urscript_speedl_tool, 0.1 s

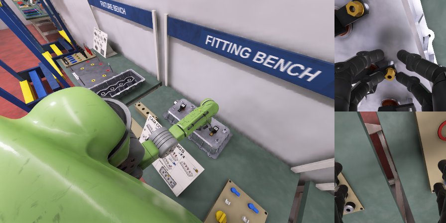R 460 636 -286, 0 100 0, -45 0 89, 126, tips 18 -74 147, 18 74 147, -18 74 147, -18 -74 147. L 242 705 396, 9 99 10, -94 12 -33, 17, tips 18 16 147, 18 -16 147, -18 -16 147, -18 16 147. Base. Head 38 53. Camera 803, 0 80 60, 100 0 0

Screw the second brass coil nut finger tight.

speedl(in_tool([0.001, -0.004, 0.001, 0.00, 0.00, 0.00]), a=5) # right
rq_move(0) # right
set_thumb([0.000, 0.000, 0.000]) # right
set_index([0.000, 0.000, 0.000]) # right
set_middle([0.000, 0.000, 0.000]) # right
set_ring([0.000, 0.000, 0.000]) # right
speedl(in_tool([0.003, -0.025, 0.002, 0.01, 0.02, -1.14]), a=5) # left
rq_move(234) # left
set_thumb([0.000, -0.034, 0.001]) # left
set_index([0.000, 0.027, -0.001]) # left
set_middle([0.000, 0.028, -0.001]) # left
set_ring([0.000, -0.029, 0.000]) # left
set_base([0.000, 0.000, 0.00])
set_head([0.00, 0.00])
